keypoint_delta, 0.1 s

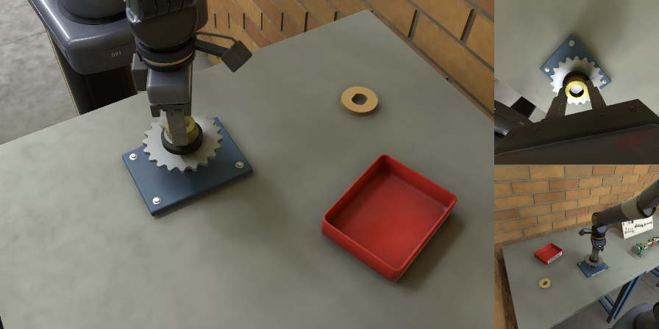R -99 548 497, -1 100 1, 4 1 -100, 39. Camera 1522, -1 79 61, 100 2 0

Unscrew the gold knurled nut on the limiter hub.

R499500499478501485524501517
